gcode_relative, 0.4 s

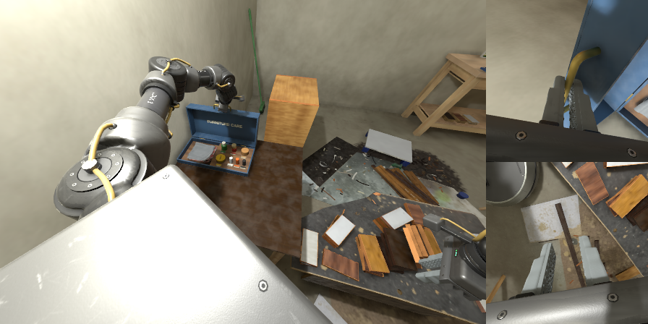R 452 -231 293, 0 -1 -100, 100 0 0, 29. L 630 716 265, 35 61 -72, -67 -37 -64, 8. Head 44 50. Camera 106 54 765, 46 45 -77, 69 -72 0

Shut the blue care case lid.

T2 G91 G1 X-22.3 Y-12.5 Z5.1 A-0.4 B0.6 C-0.1 S5.9
